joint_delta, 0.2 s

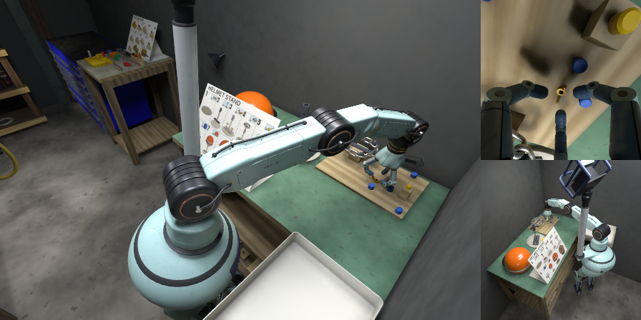R joints -28 70 34 1 71 166, 614 344 38, -2 6 -100, -76 -65 -3, 42, tips 0 -30 133, 25 14 133, -25 14 133. Torso joints 310. Base. Camera 144 -386 738, -7 75 -66, 100 9 -1

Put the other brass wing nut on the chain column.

R500500517500480505501t500500500i500500500m500500500 B500500500
